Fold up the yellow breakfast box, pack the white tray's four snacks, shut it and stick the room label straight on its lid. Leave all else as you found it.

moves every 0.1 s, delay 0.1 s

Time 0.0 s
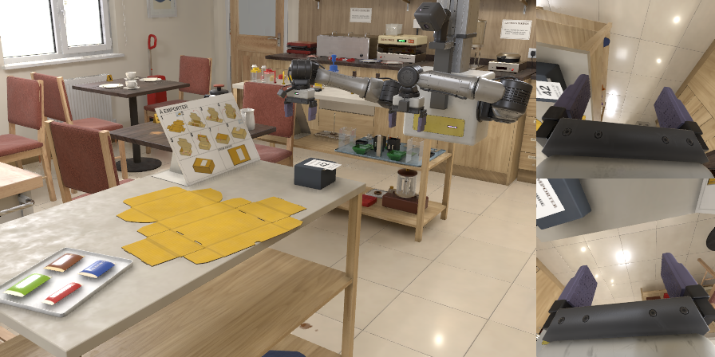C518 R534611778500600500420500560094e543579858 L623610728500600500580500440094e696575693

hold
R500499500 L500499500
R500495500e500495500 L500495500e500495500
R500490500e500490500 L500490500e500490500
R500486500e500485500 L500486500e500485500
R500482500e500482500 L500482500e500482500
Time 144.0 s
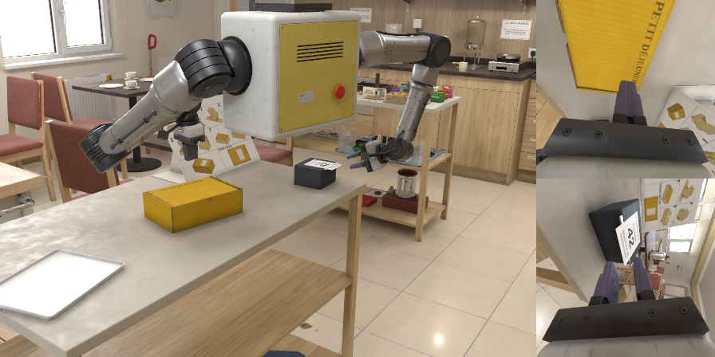C518 R574636717421538549468407520024e628539696 L443618668504600504435499576000e400591595

L492493512496500503500
hold
L500500499500500500500
hold
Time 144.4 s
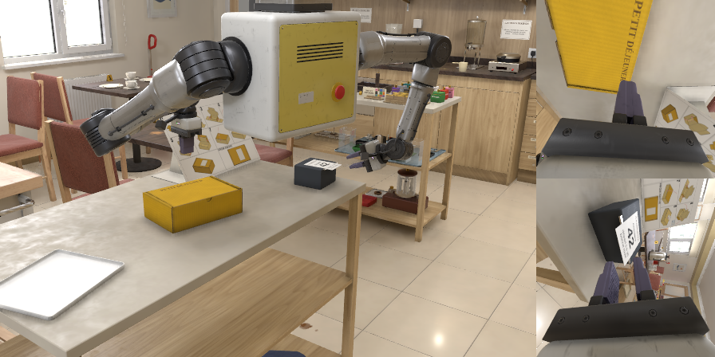C518 R574636717421538549468407520024e628539696 L440616672500600499435500576000e399583603

R499502501501500502500
R496506503504500506500 L500501500
R492509506507500511500
R490512506509500514500
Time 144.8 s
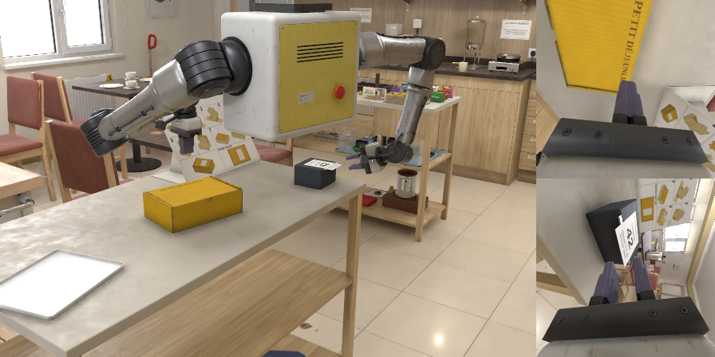C518 R573638718419531550474405516024e625541700 L440616672500600500435500576000e399583603

R488513507510501515500e464540526
R483511509509501514500e472537515
R480508512507500512486e479530508
R478505514505500508500e487519504
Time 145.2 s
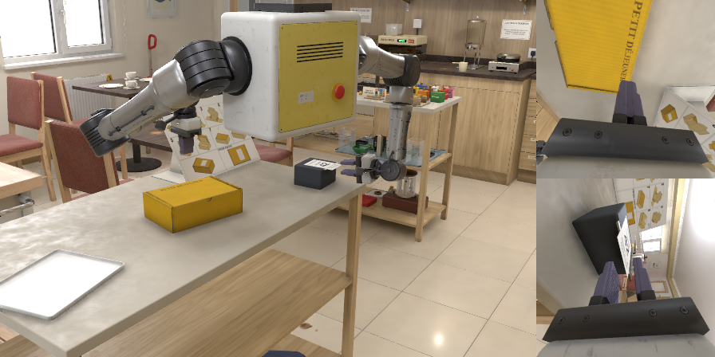C518 R567642722416507553494400504024e611557711 L440616672500600500435500576000e399583603

R481502512503500504500e494511501
R489500507e500503499
hold
R501500500500501500500
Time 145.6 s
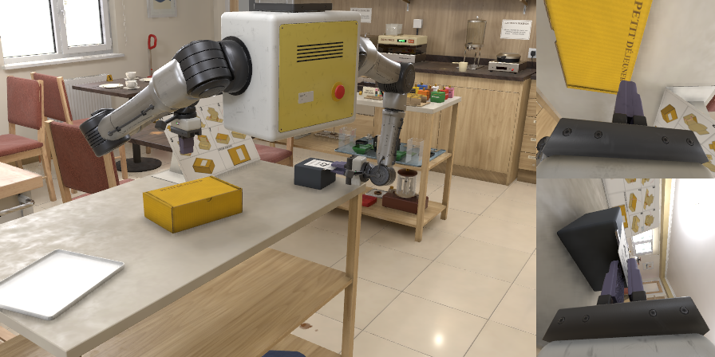C518 R561643726415500553500400500010e607562712 L440616672500600500435500576000e399583603

R500500499500500500490
R500500500500500500500
hold
hold
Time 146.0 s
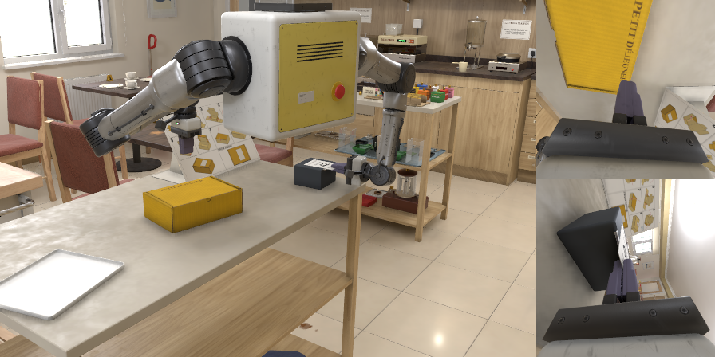C518 R561643726415500553500400500000e608562712 L440616672500600500435500576000e399583603

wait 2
R499491501498500498500
R498482502497500496500e520476492
R497474503497500495500e525470488
R497471502497500495500e525466486
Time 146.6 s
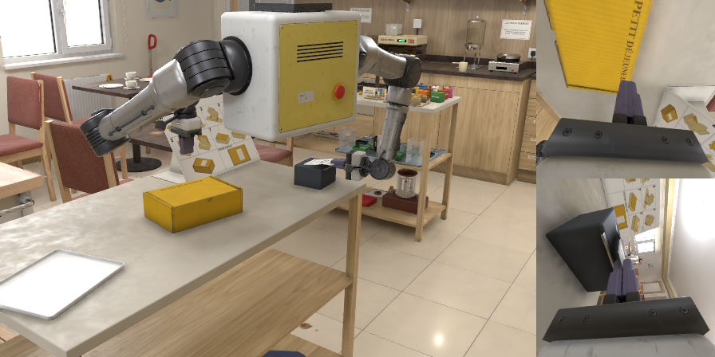C518 R560637726416505553496400503000e614554709 L440616672500600500435500576000e399583603

R497464502
R497463499
R492476488503497500500
R484491473507494500500
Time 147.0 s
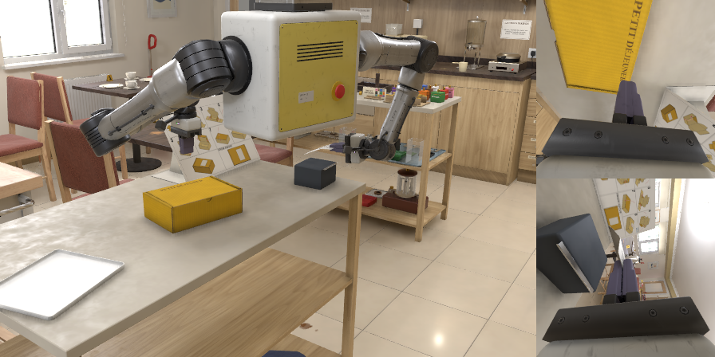C518 R559624726416508553493400504000e621543704 L440616672500600500435500576000e399583603

R474498456511492502500
R467497444514491503500
R462495440516493505500
R460493441516495506500
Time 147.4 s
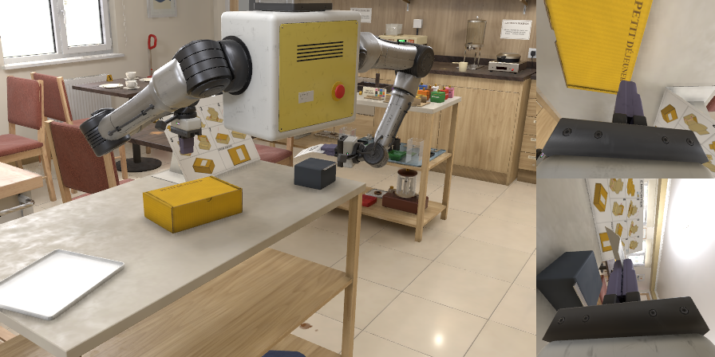C518 R547622707410498544496401486000e619548706 L440616672500600500435500576000e399583603

R456495445514499506500
R452497450512502506500
R447501456508505506500
R444504460505507505500e454564497
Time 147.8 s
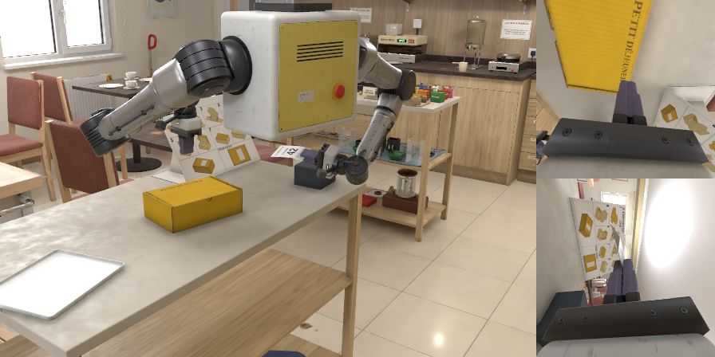C518 R528620684411481542504406467000e608568709 L440616672500600500435500576000e399583603

R442506464501508503500e449563491
R440507467498508501500e448559484
R439507470495509500500e447554478
R438506472493510500500e445550473
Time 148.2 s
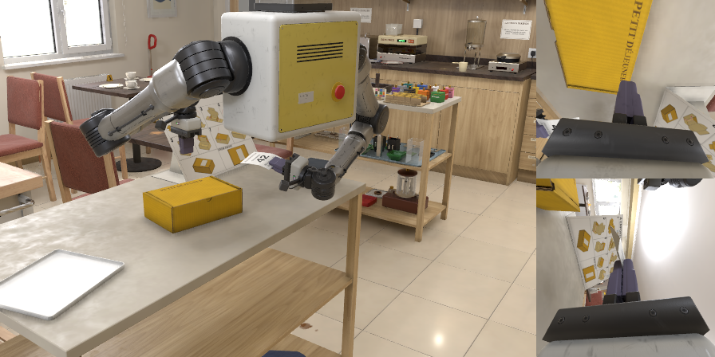C518 R500623668419479554503405468000e581600703 L440616672500600500435500576000e399583603

R437504474490510499500e443544469
R436503476487510498500e443538465
R435501479484510498500e443531463
R437500482481510497500e445524462
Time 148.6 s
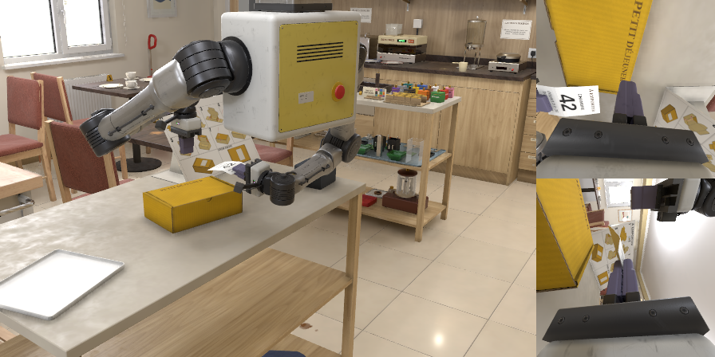C518 R476624659427489567499402482000e563613692 L440616672500600500435500576000e399583603

R448500487482508497500e455516468
R462501492485506498500e468509477
R480501497491503499500e483504488
hold
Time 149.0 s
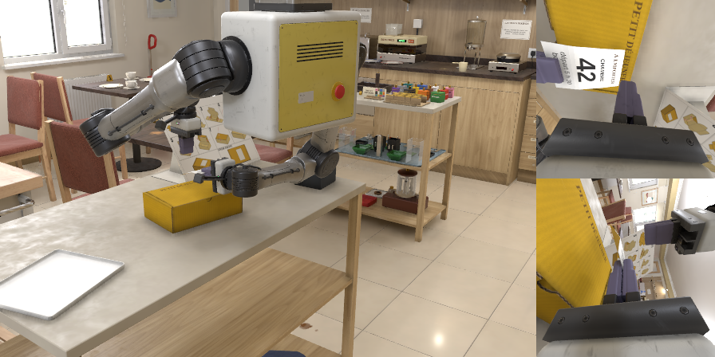C518 R456624654435508576495400506000e543621679 L440616672500600500435500576000e399583603

hold
hold
R500510501 L504512494
R500519501 L508524489
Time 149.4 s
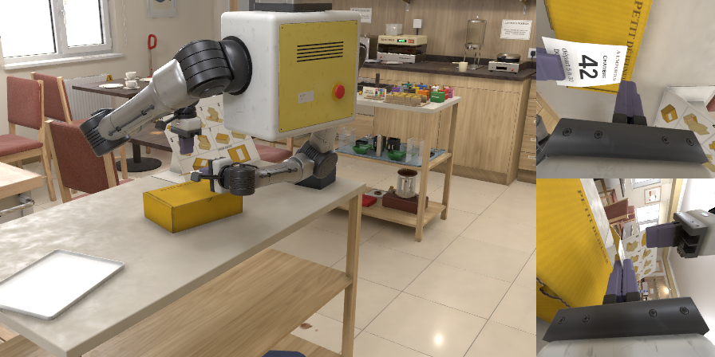C518 R455625654435509575495400507000e542621678 L440616672500600500435500576000e399583603

R501522499 L507533490
R501518499 L502533497
R501515499 L499532500
R502513497 L500529500
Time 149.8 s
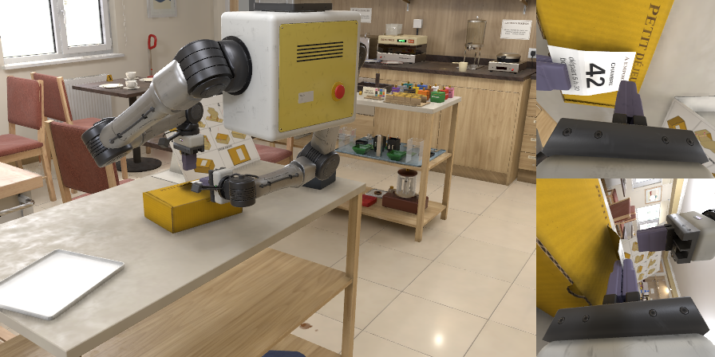C518 R456634654435509576495400507000e544622676 L442632669500600500435500576000e401590598

R502512497 L500524500
R502510498 L500520500
R501506500 L500514501
L500510500
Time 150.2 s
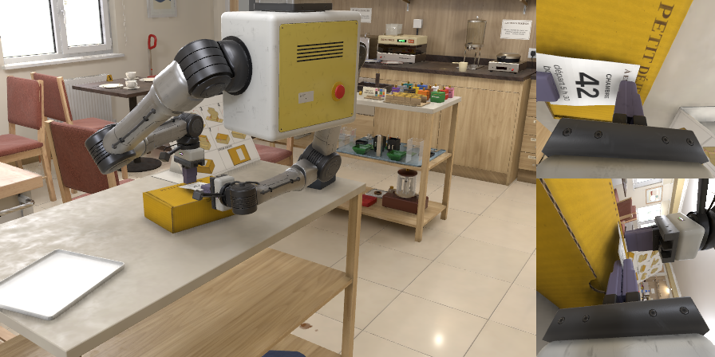C518 R456638653435509575495400507000e545623674 L442640669500600500435500576000e403593597

R500500500 L500507500
R500500500500500500513 L500505500
R501498499
R501497499
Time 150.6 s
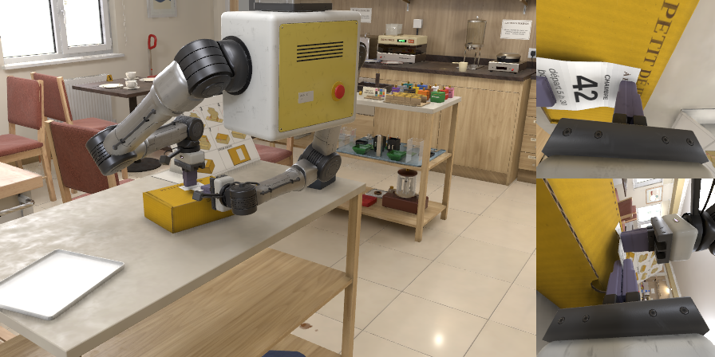C518 R456638653435509576495400507001e545623674 L442642669500600500435500576000e403593597

R501497499
R501497498e497500502
R505498495
R510499489
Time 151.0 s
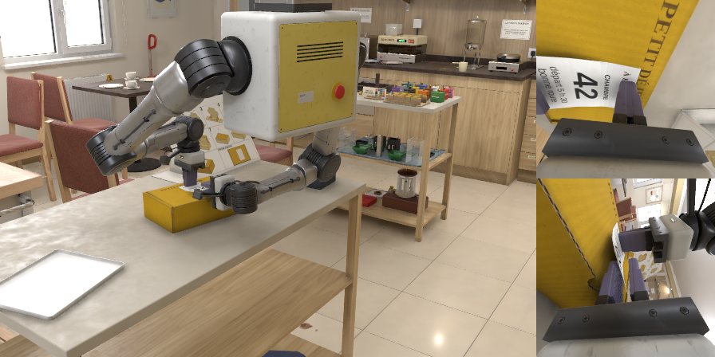C518 R457637652435509576495400507013e544623674 L442642669500600500435500576000e403593597

R518502480
R522505475e515508480
R517512480498501498500e518508478
R509518490496500496500e513505483
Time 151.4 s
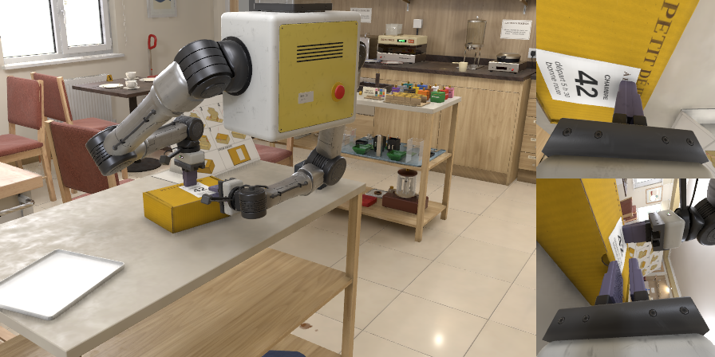C518 R465639643435510576493401508013e550626667 L442642669500600500435500576000e403593597

R500518500496500497500
R496514506498500498500
R494507506499500499500
R496502505
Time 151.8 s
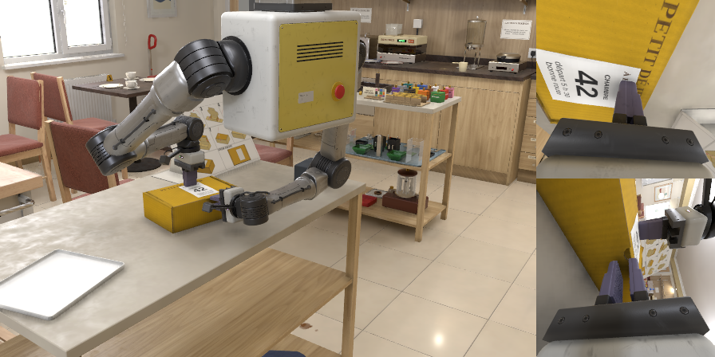C518 R464645644436515575490401511013e552626666 L442642669500600500435500576000e403593597

hold
hold
L501503499
L504503495
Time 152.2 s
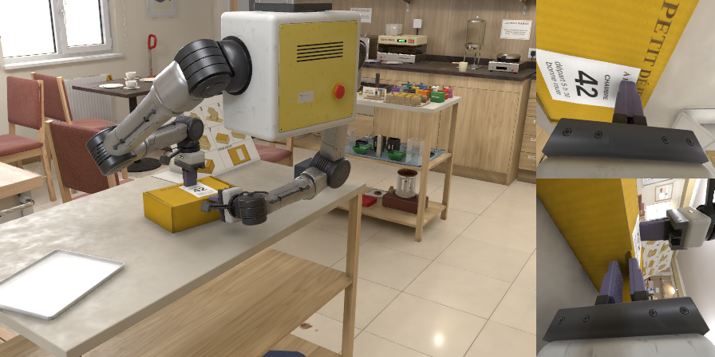C518 R463645644436515575490401512013e551626666 L442642669500600500435500576000e403593597

L508503490
L513503485
L516504482
L517503480
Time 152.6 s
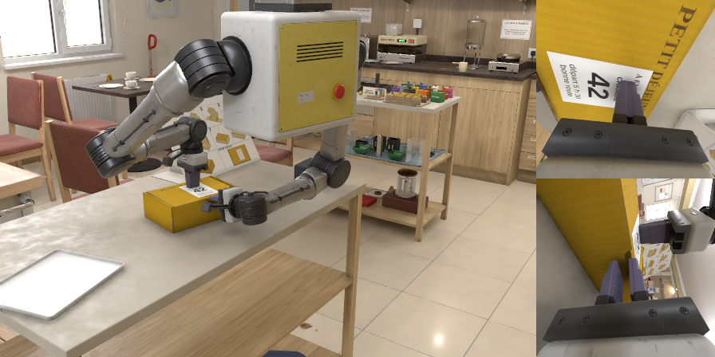C518 R463645644436515575490401512013e551626666 L445642665499600501435499576000e403594595

L518503479
L518504479
L517504480
L516504481
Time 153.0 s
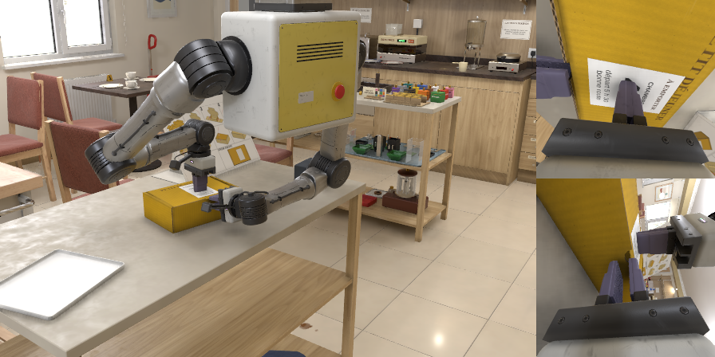C518 R463645645436515575490401512013e551626666 L452642658499600501435499576000e404597592

L515503483
L513503485
L510502488
hold
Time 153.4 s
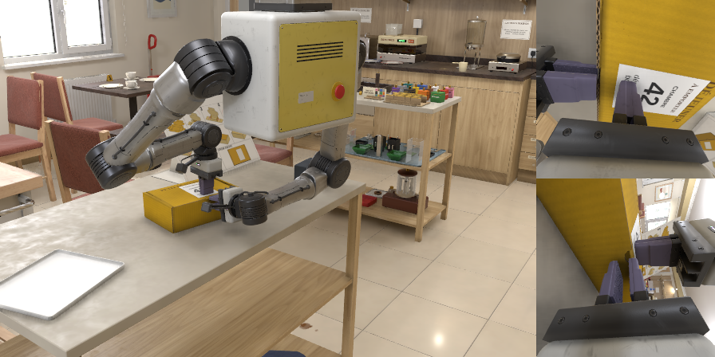C518 R463645644436515575490401512013e551626666 L458642651499600501435499576000e405599589

L502502497
hold
hold
R507495493500500500524 L500488499499500499540
R517489487500500500540 L498473497499500499540
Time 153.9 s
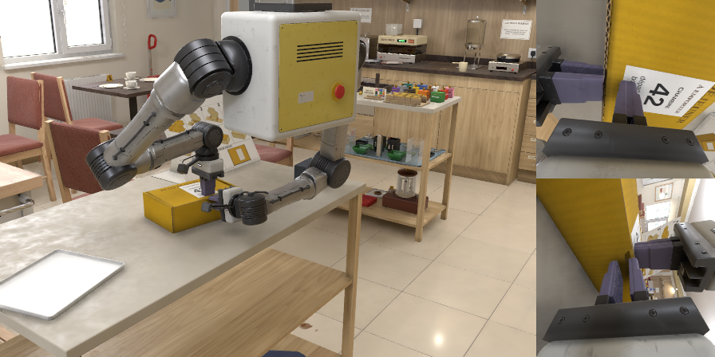C518 R463645644436515575490401512013e551626666 L458642650500600500435500576000e405600588

R526483493500500500540 L490466490500500500540
R531479506500500500540e523495515 L483469479500500500540
R534476516500500500540e533492517 L476475471500500500540
R534475521500500500537e541490515 L472480466500500500540
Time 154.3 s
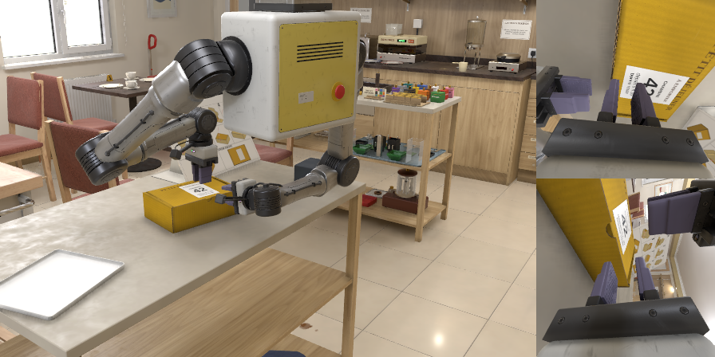C518 R475637644436516575490401512034e558626668 L453629644500600500435500576026e400596586

R534476522 L471482463500500500536
R533477522 L471483465
R528480519 L475486470
R522484514 L481489476
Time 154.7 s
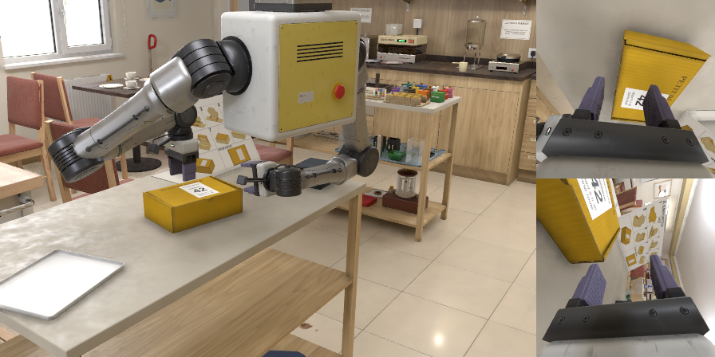C518 R489627653436516575490401512066e574620675 L441621629500600501435499576062e390588569

R512491508 L490494487
L497498496
L500500500
hold
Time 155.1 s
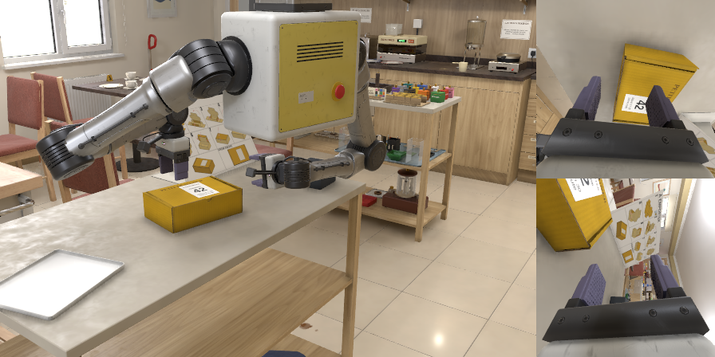C518 R493624656436516575490401512066e580617679 L438619625500600501435500576066e387584561

hold
hold
hold
hold
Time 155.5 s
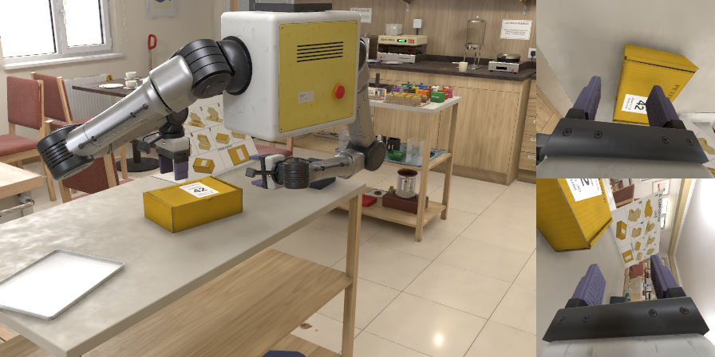C518 R493624656436516575490401512066e580617679 L438619624500600500435500576066e387584561

hold
hold
hold
hold
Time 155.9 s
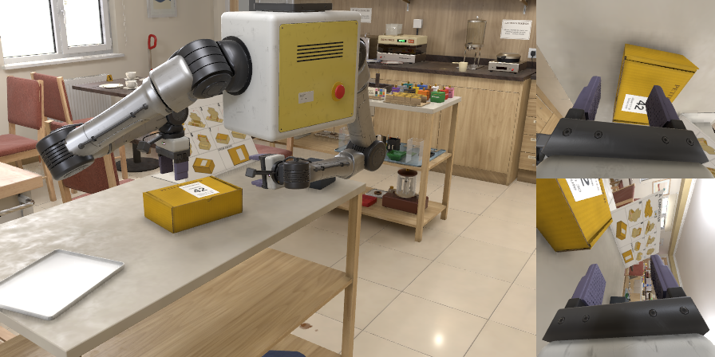C518 R493624656436516575490401512066e580617679 L438619625500600500435500576066e387584561

done
